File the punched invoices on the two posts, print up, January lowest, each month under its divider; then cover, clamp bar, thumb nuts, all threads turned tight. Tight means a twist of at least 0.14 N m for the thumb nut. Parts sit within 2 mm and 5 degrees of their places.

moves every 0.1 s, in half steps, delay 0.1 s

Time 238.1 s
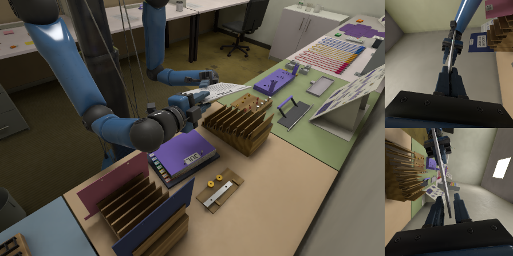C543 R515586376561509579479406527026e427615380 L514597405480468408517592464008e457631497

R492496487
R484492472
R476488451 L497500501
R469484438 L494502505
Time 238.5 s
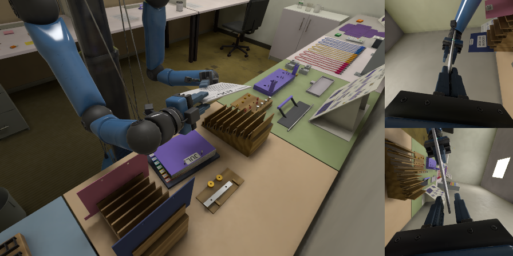C543 R514585373561509579479406527026e427614378 L514597405480468408517592464008e457631497

R476488455 L486508512506500502500
R491494482 L475516521511498505500
R498496499 L464522522520498510500
R499500502 L452524514527498515500
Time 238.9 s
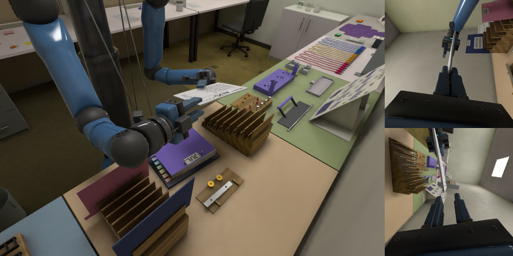C543 R509583363561509579479406527026e426611372 L511599408481472406516594469008e452630499

R497506501498504506500 L443522487531498516500
R497514501496508511500 L437520460531500516500
R498524499494512519500 L436534449525500514500
R497532501494514525500 L441554448518498510500
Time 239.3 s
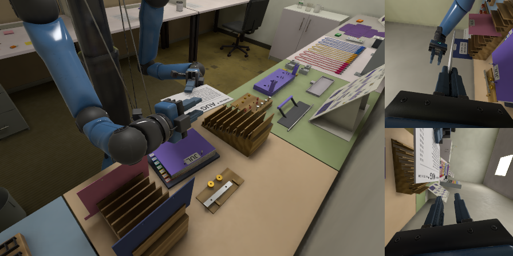C543 R509584364563513577484406529026e425612373 L499604405485491402504599491008e444628506

R497534503493516529500 L449574461511500505500
R497534503491516529500 L461588477
R497536503491516529500 L475598492
R495536503492516531500 L485596502
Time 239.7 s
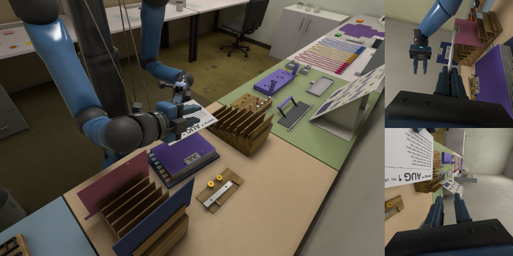C543 R508592364567530568507406535026e424614376 L488619396485500401499600500008e445626515

R494536500492518531500 L492580506
R494536500491518531500 L496560505
R493534502491516529500 L497534503
R495530503492514525500
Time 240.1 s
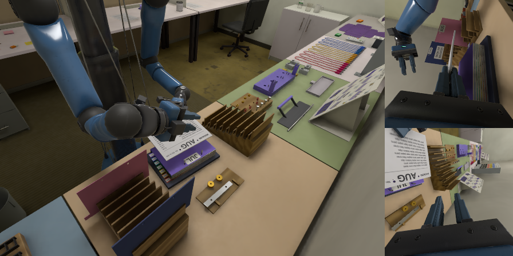C543 R507600364566550556533414538026e423616379 L486637397485499401499600500008e445626517

R496520501495510517500
R497510501497506510500 L500500500
R500504500499502504500 L500500500
hold
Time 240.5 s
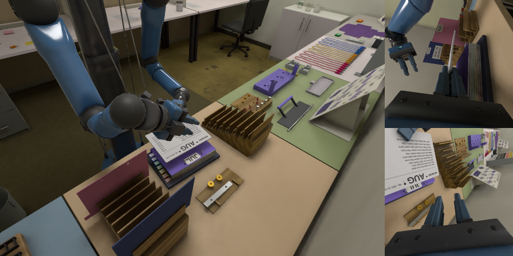C543 R506605364562561549548421538026e424617381 L485639397485500401499600500008e445626517

hold
hold
L504500495
L510502486
L518504476501498498500
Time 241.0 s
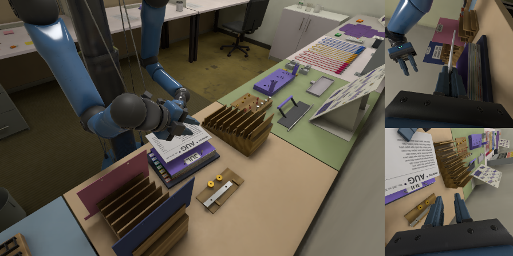C543 R506605364562561549548421538026e424617381 L486639397485500401499600500008e445626517

L523504472
L517502478499500497500
L507504490
L501506498
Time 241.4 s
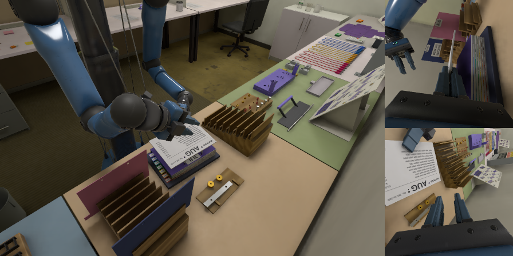C543 R506605364562561549548421538026e424617381 L490640392486500401501600500008e449628512

L499512502
L499514502503500503500
L500510500506500506500
L501508498510500507500
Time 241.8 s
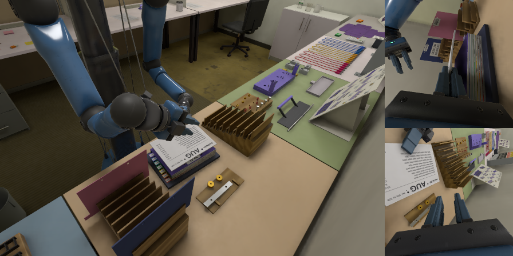C543 R506605364562561549548421538026e424617381 L490643391486501401500600501008e450628511

L501504498512500508500
L500500500508500507500
L500500500505500506510
hold
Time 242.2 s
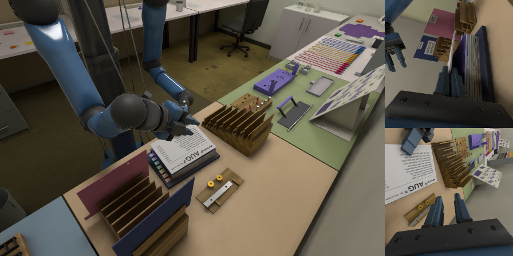C543 R506605364562561549548421538026e424617381 L490644391485507401494599508008e450628511

hold
hold
hold
hold
R490498499501502498506 L501498517
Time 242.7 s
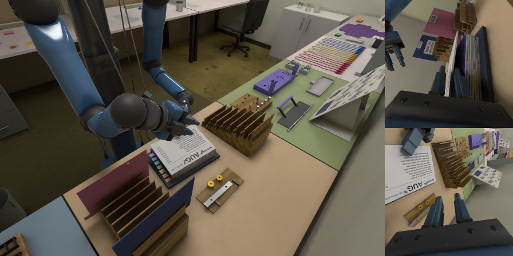C543 R506605364562561549548421538026e424617381 L490644391485508401493599509018e450628511

R478496497504504495500 L503496537500502500500
R451492495505508489500 L507494550
R427490492508512481500 L507492552501502498500
R415488490511516478500 L502482534499504496500
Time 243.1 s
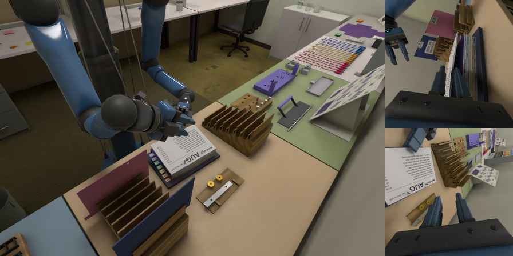C543 R501604363566558548546418535032e419619382 L492643398485508402493599509018e445627512

R409488489511516478500 L497468510497506491500
R410488487512516476500 L487448488493508483503
R412488487512516476500 L475430473489512476503
R409488489511516478500 L464420460486516471503
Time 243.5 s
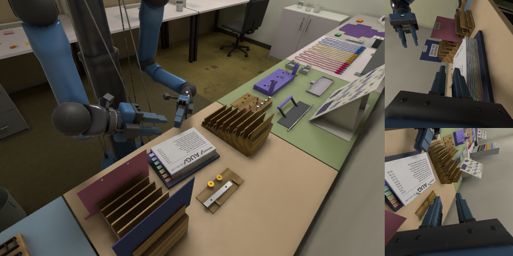C543 R481601361581541542535409522032e403627391 L490636401481507402501600507018e443627512

R407486488509516478500 L459418452487516469503
R408486486510516476500 L453424450487516469500
R409488484512516476500 L453436450487516469500
R409488484512516476500 L453458448487516469500
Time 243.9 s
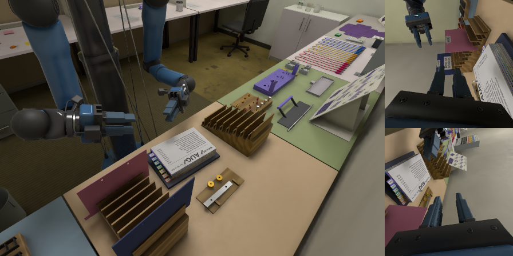C543 R461598358591523534520403512032e392631402 L482619391470503405524597496021e451629510

R410488487511514478500 L458480445487516469500
R420490488508512480500 L462492440487516469500
R437492489507510483500 L467498437486516471500
R464496493505506491500 L469502438488516471500
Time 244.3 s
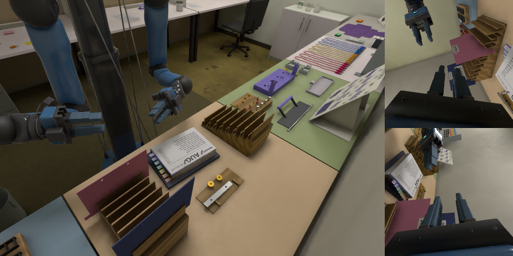C543 R441596355597505524504400502032e388632411 L472613379459502409546587482021e460631501

R487498496 L472502443489514469500
L483500455487514469500
R500500500 L497500468487516469500
L509500478489516469500
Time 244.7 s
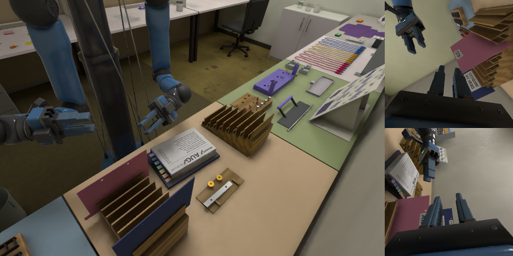C543 R436595354598500521500400500032e388632412 L466613366450504414562572468021e467632488

L514502483489516469500
L515502486487516469500
L515502486487514469500
L515502486489514469500
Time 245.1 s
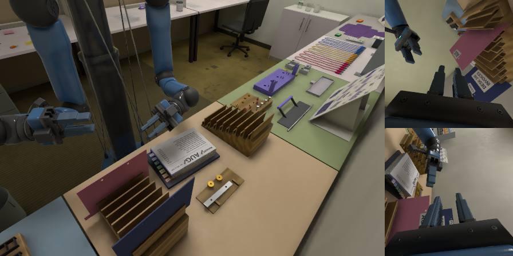C543 R436595354598500521500400500032e388632412 L469614362441509420572552453021e471630478

L515504486489516469500
L515510484487516469500
L517516484487514469500
L517520486489514469500
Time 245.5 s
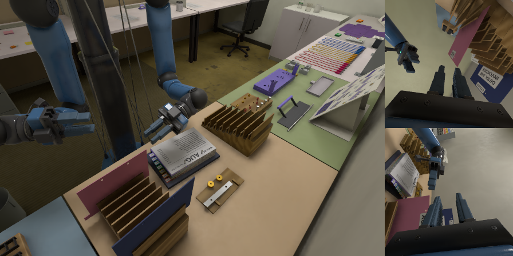C543 R436595354598500521500400500032e388632412 L472615358435517426575529440021e476628470

L514522488490514472500
L509516492492510479500
L504510495496506486500
hold
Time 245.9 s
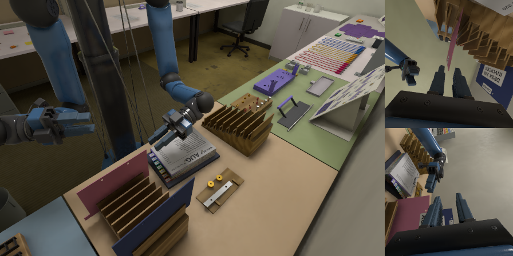C543 R436595354598500521500400500032e388632412 L475619356432525431572508432021e479626465

hold
L499500502500500500500
hold
L500500500
L492502493
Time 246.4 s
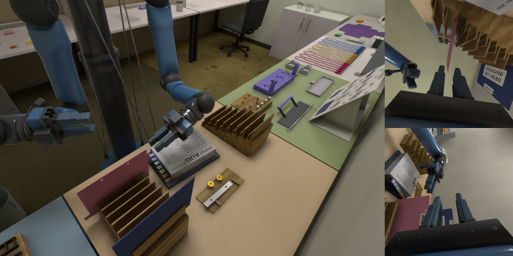C543 R436595354598500521500400500032e388632412 L475620355432526432572506431021e480626464

L483506482
L465512466
L454516454
L460514460
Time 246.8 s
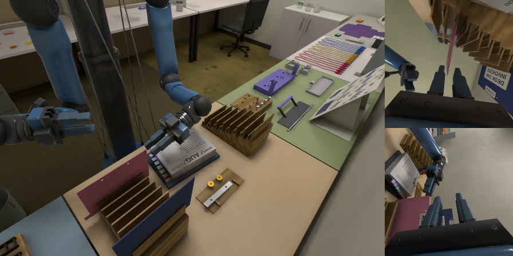C543 R436595354598500521500400500032e388632412 L471622351432526432572506431021e479625462

L476508476
L490502491
hold
hold
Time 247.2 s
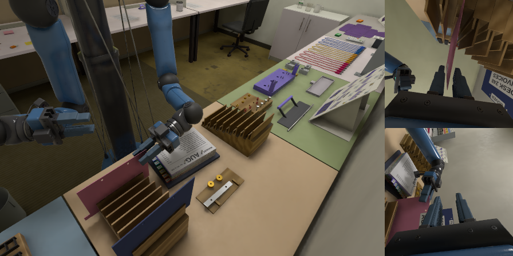C543 R436595354598500521500400500032e388632412 L465624345432526432572506431021e478624459

L500500500500500500479
hold
hold
hold
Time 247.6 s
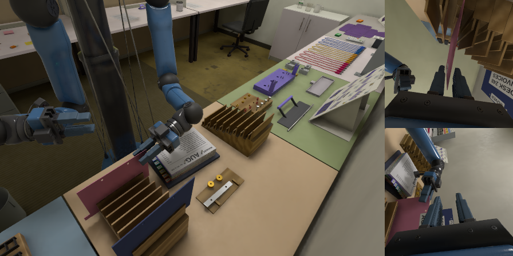C543 R436595354598500521500400500032e388632412 L465624345432526432572506431014e478624459

hold
hold
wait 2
L502488501
L505474504
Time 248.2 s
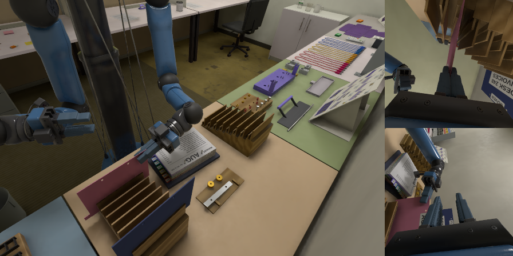C543 R436595354598500521500400500032e388632412 L465624345432526432572506431004e478624459

L509446505
L513420506
L516404509
L516400509
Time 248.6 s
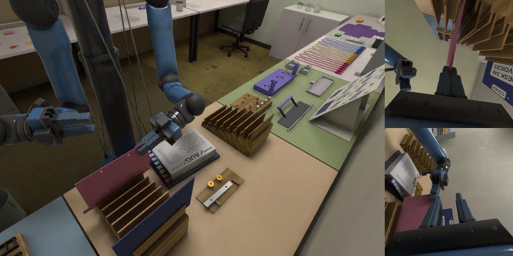C543 R436595354598500521500400500032e388632412 L467612346432526432572506431004e479623456

L516404509499500502500
L518416510503500505500
L525442514508500513500
L534470519517498520500
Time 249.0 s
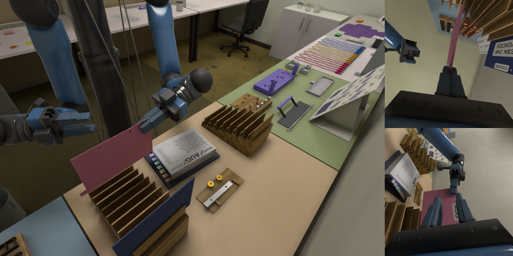C543 R436595354598500521500400500032e388632412 L471592348432526432572508431004e484619450

L542488521521496525500
L543494522523496528500
L545496524523496528500
L547498523523496528500
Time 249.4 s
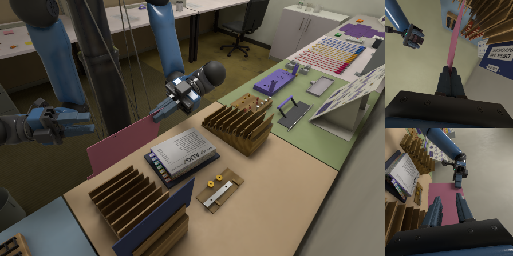C543 R436595354598500521500400500032e388632412 L480588353429523434570531436004e489618450

L545498522523496528500
R504500501501500498500 L545496522523496528500
R517502507496500492500 L545496524525498529500
R535504515491502489500 L547496525525498529500
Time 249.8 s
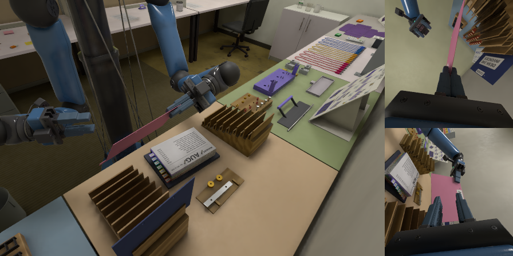C543 R437595354598500521500400500032e388632412 L490587358426519435563556446004e493617452

R560508523485502481500 L547498523523496528500
R579510529481502473500 L545496522523496528500
R582510532481502473500 L542496521523496528500
R573510529482502476500 L535496517523496526500
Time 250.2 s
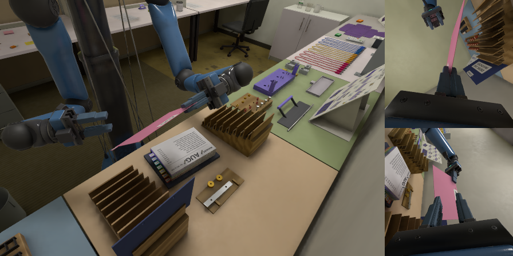C543 R449597358597488521485402510032e388632421 L500587363424514436549577459004e498616454

R548506519487502481500 L520498510523496526500
R522504509 L509498505521496525500
R508502502499500497500 L500498500515498519500
L498498499509498511500
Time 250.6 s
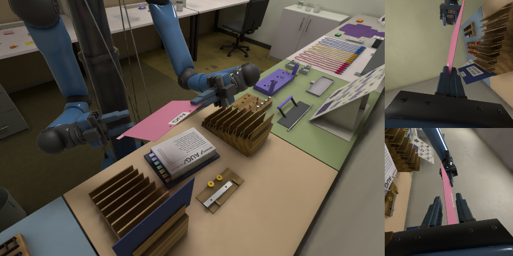C543 R461599363595477521473406519032e386631426 L506586366424510436532591475004e501616455

R500498500
L500500500501500503500
hold
hold
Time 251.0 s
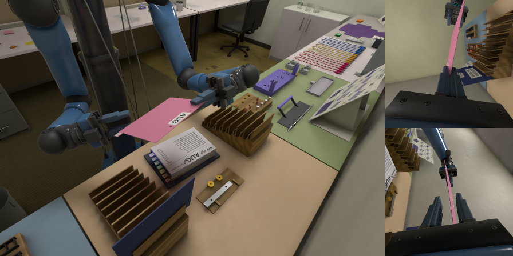C543 R461599363595477522472406520032e386631426 L505586366424509436527594480004e500616455

R510496503
R525492506
R549486511
R566482516
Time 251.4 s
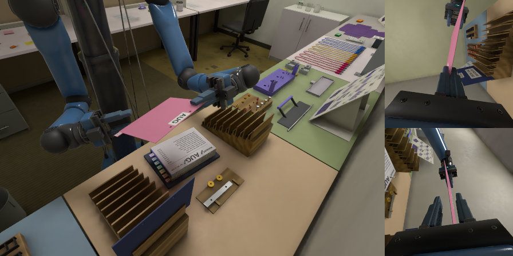C543 R463598363595477522472406519032e386631425 L505586366424508436527594480004e500616455

R557484513
R533490508
R513496504
hold
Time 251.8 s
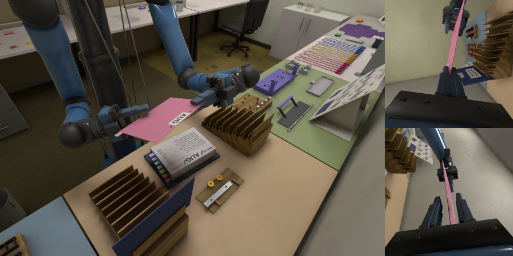C543 R475595366595477522472406520032e385631422 L505586366424508436527594480004e500616455

hold
R500500500500500500468
hold
hold
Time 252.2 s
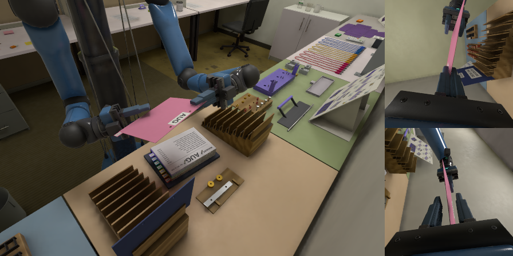C543 R475595366595477522472406520032e385631422 L505586366424508436527594480004e500616455

hold
hold
hold
L500500500500500500521
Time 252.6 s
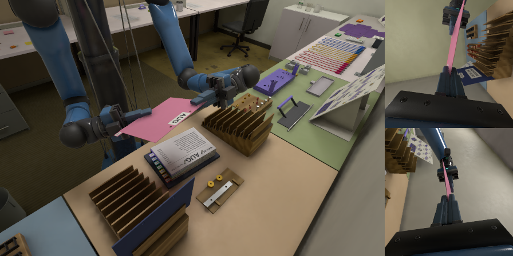C543 R475595366595477522472406520004e385631422 L505586366424508436527594480004e500616455

hold
hold
hold
L499498502
hold
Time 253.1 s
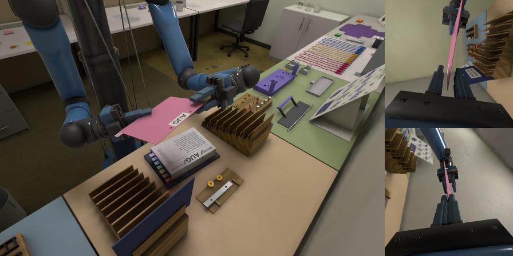C543 R475595366595477522473406520004e385631422 L505586366424508436527594480025e500616455

L501498503
L515496507
L531492516
R499500502 L550488528
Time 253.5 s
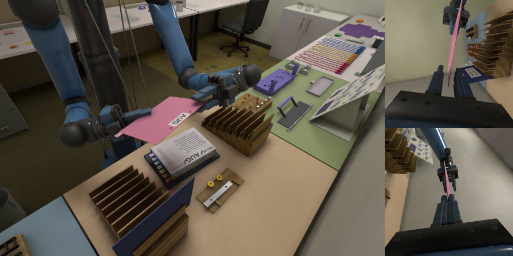C543 R475595366595477522472406519004e385631422 L508585367424508436527594480025e501616455

R496502505 L559484531
R485508514503504505500 L543488522
R476516524508510509500 L518494510
R478522537514516515500
